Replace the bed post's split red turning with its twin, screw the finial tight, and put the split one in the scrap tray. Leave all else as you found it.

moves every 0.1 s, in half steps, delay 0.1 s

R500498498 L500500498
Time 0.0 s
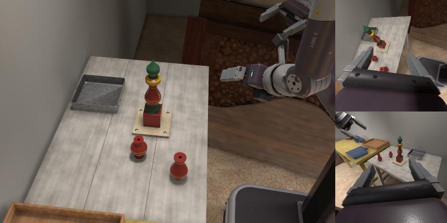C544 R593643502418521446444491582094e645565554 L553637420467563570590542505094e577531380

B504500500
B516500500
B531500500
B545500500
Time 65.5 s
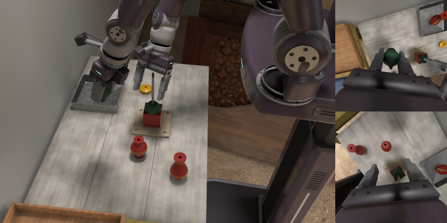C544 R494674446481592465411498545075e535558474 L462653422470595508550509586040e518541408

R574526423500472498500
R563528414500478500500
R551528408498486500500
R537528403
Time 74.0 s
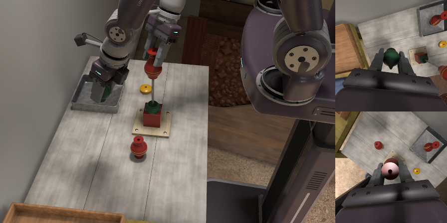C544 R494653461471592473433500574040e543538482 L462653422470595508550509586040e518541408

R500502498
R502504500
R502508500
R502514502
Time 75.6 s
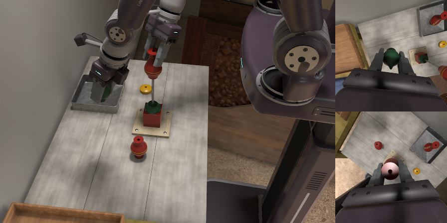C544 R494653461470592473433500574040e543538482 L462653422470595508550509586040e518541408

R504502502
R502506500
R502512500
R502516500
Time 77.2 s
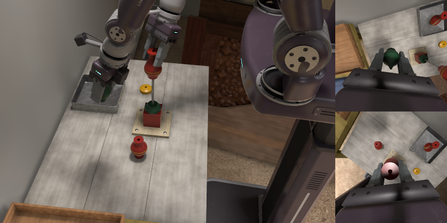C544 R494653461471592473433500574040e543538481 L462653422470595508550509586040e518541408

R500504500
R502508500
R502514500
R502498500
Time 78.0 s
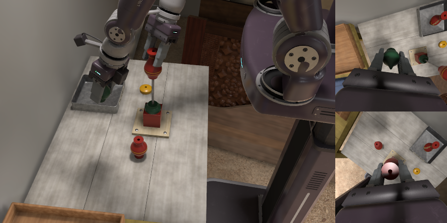C544 R494653461471592473433500574040e543538481 L462653422470595508550509586040e518541408

hold
hold
hold
R502498502
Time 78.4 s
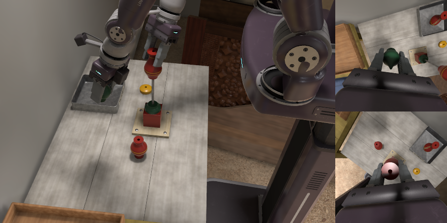C544 R494653461470592473433500574040e543538481 L462653422470595508550509586040e518541408

hold
R500500504
hold
R502504502
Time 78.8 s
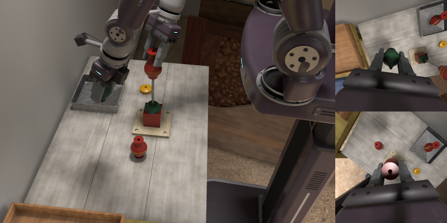C544 R494653461471592473433501574040e543538482 L462653422470595508550509586040e518541408

R502508502
R502512500
R502498500500500500500
hold
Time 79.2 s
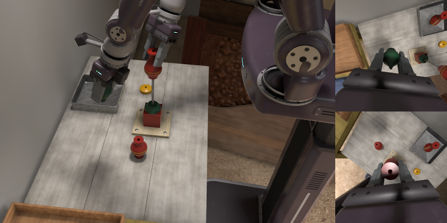C544 R494653461470591473433500574040e543539482 L462653422470595508550509586040e518541408

hold
hold
R502498500
hold
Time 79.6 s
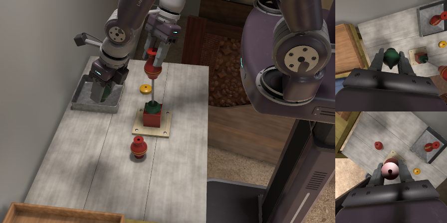C544 R494653461471592473433501574040e543538482 L462653422470595508550509586040e518541408

hold
hold
hold
hold
R500500498
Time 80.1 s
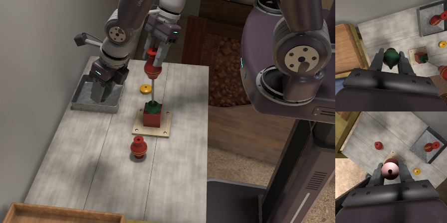C544 R494653461471592473433501574040e543539482 L462653422470595508550509586040e518541408

hold
R500502500
R502506500
R502510500
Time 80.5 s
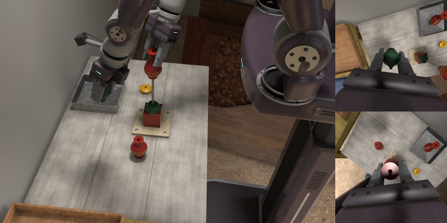C544 R494653461471592473433500574040e543539482 L462653422470595508550509586040e518541408

R502516500502502500500
R502498500500500500500
hold
hold
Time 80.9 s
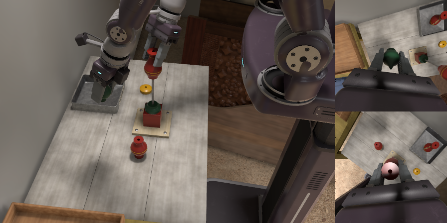C544 R494653461470591473433500574040e543539482 L462653422470595508550509586040e518541408

hold
hold
hold
R502496502502500500500
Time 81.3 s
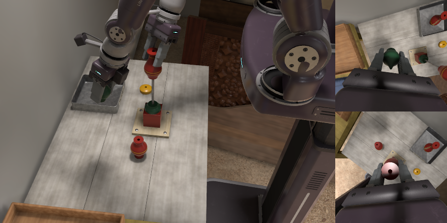C544 R494653461470591473433500574040e543539482 L462653422470595508550509586040e518541408

R502496502
hold
hold
hold
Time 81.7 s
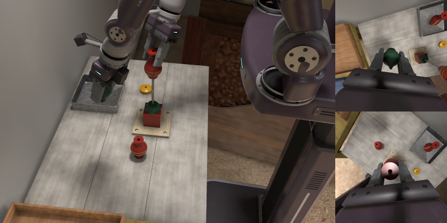C544 R494653461471592473433500574040e543538482 L462653422470595508550509586040e518541408

R502500500
R502502500
R502504502
R502506502
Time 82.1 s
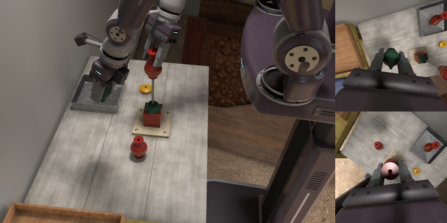C544 R494653461470592473433500574040e543539481 L462653422470595508550509586040e518541408

hold
R502504500
R502504502
hold
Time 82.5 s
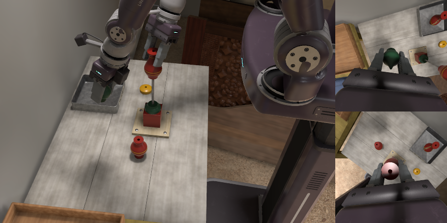C544 R494653461470592473433500574040e543539482 L462653422470595508550509586040e518541408

R502504500
hold
hold
R500502502
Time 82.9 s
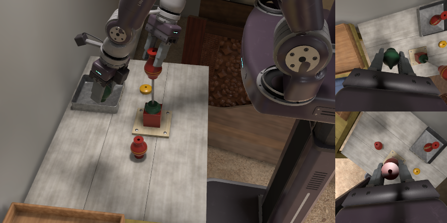C544 R494653461470592473433500574040e543539482 L462653422470595508550509586040e518541408

R500504504
R502504504
R504502504
hold
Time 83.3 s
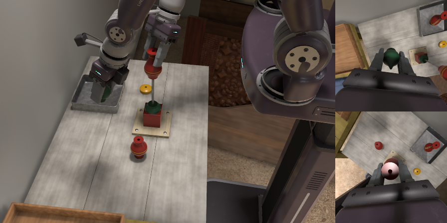C544 R494653461471592472433501574040e543539482 L462653422470595508550509586040e518541408

hold
R506504503
R506504501
hold
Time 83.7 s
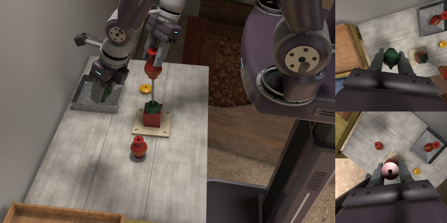C544 R494653461470591472433501574040e543539482 L462653422470595508550509586040e518541408

R504504498
hold
R504506496
R502506496
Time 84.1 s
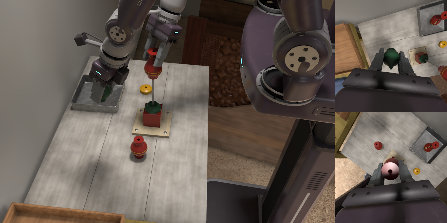C544 R494653461470592474433500574040e544539481 L462653422470595508550509586040e518541408

R500504498
hold
R498504498
R496504500
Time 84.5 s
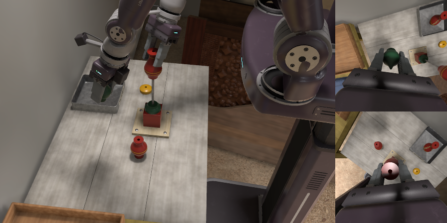C544 R494653461470592474433500574040e543538481 L462653422470595508550509586040e518541408

R498504502
R498502502
R498502504
R497502506
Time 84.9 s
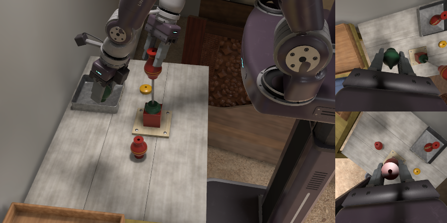C544 R494653461471592473433501574040e542539482 L462653422470595508550509586040e518541408

hold
R499502508
R501502508
R503502510
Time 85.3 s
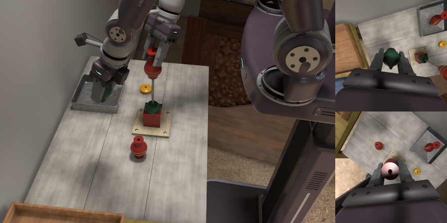C544 R494653461471591472433501574040e542539482 L462653422470595508550509586040e518541408

hold
R503504506
R505504507
hold
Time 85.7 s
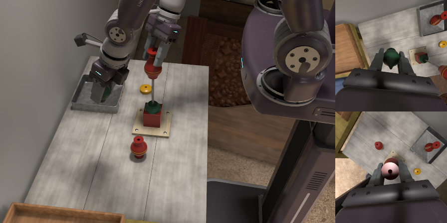C544 R494653461471591472433501574040e543539482 L462653421470595508550509586040e518541408

R506504505
R506504501
hold
R504504498
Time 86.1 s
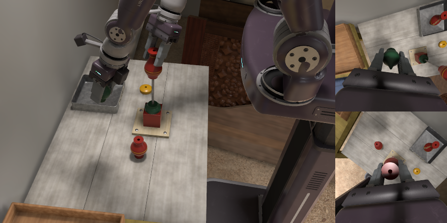C544 R494653461470591473433500574040e544539482 L462653422470595508550509586040e518541408

R505504494
hold
R505504492
hold
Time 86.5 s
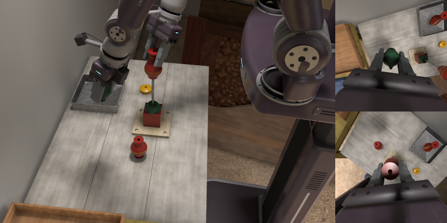C544 R494653461470592474433499574040e544539481 L462653422470595508550509586040e518541408

R502504496
R502502498
R502502500500500500500
R502502500502502502500
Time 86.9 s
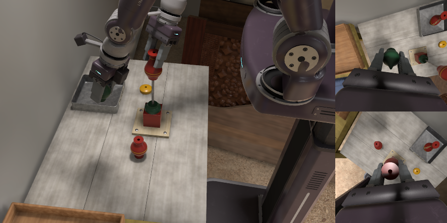C544 R494654461470592474433499574040e544539481 L462653422470595508550509586040e518541408

R502504500504502502500
R502504500
R502504502502500500500
R502506502
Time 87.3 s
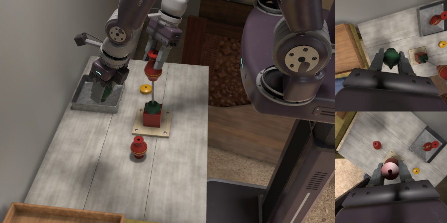C544 R494655460469592476434497575040e544540481 L462653422470595508550509586040e518541408

R502506502502500502500
R502506502
R502504502
R502504502
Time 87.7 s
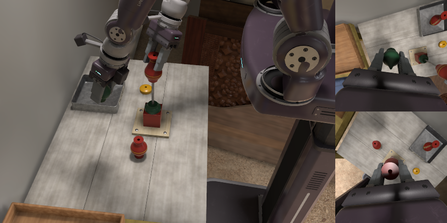C544 R494657461469592476434497575040e545542480 L462653422470595508550509586040e518541408

R502504502
R502504502
R502504500
R502504500
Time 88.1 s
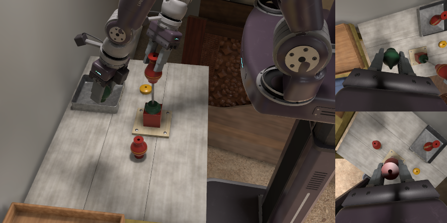C544 R494658461469592476434497575040e545543481 L462653422470595508550509586040e518541408

R502504500500500500500
hold
R502504500
hold
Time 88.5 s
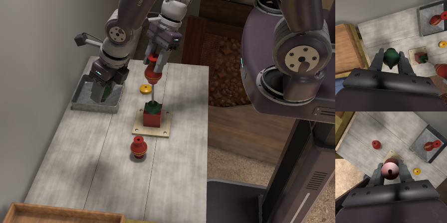C544 R494658461469592476434497575040e544543481 L462653422470595508550509586040e518541408

R502502500
R502504500
hold
R502504500
R502504500
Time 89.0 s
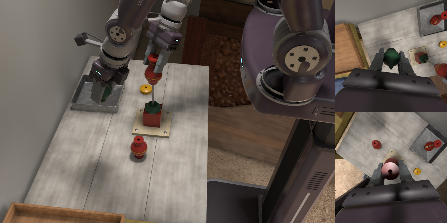C544 R494659461469592476434497575040e544544481 L462653422470595508550509586040e518541408

R502506500
R502506500500500500500
R502506500
hold
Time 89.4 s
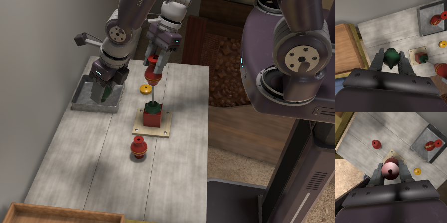C544 R494660461469592475434498575040e544544481 L462653422470595508550509586040e518541408

R502502500
hold
R502502500
R502504500
hold
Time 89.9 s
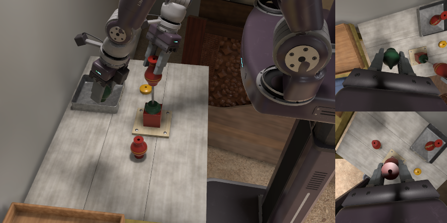C544 R494660461469592475434498575040e543545481 L462653422470595508550509586040e518541408

R502504500
R502504500
hold
R502504500
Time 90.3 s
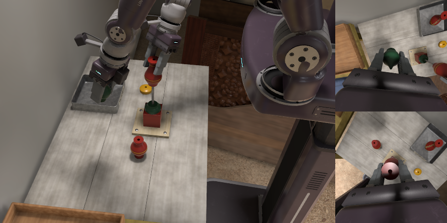C544 R494661461469592475434498575040e543546481 L462653422470595508550509586040e518541408

R502506500
R502506500500500498500
hold
R502502500
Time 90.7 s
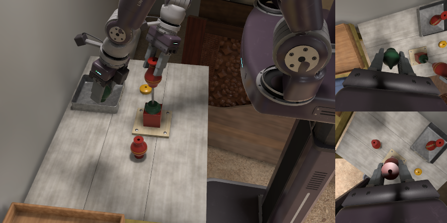C544 R494662461470592475434499575040e543546481 L462653422470595508550509586040e518541408

hold
R502502500502500502500
R502504500
R502508500
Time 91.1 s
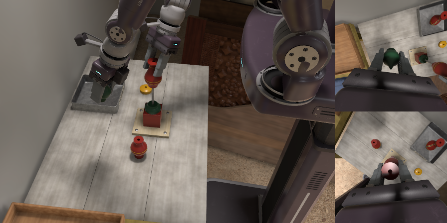C544 R494662461470592475434499575040e542547481 L462653422470595508550509586040e518541408

hold
R502506500502500500500
R502504500
R502504500500500500500
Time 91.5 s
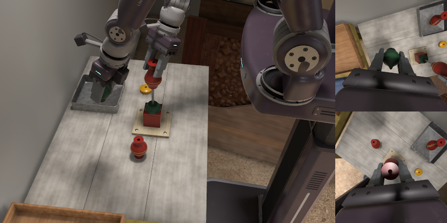C544 R494663461470592475434499575040e542548481 L462653422470595508550509586040e518541408

R502504500
R502504500
hold
R502502500
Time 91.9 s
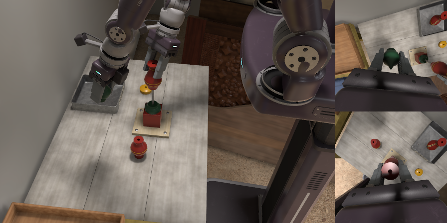C544 R494665461470592475434499575040e542549481 L462653422470595508550509586040e518541408

R502502500
R502502500
R502502500
R502502502502500500500
